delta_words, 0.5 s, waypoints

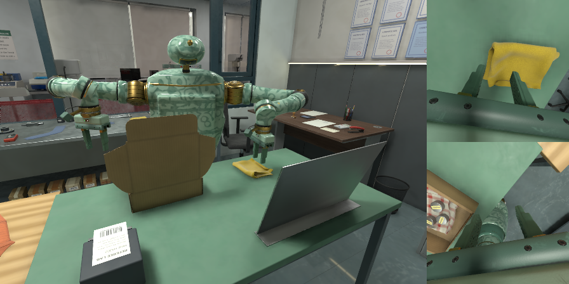R -434 295 751, 0 100 0, -97 0 23, 61. L 202 383 854, -2 100 5, -39 -5 92, 47. Base. Camera 475, 0 34 94, 100 -1 0

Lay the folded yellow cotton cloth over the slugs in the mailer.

R right 0 L right 12 down 80 near 3 ccw 3 B500500500
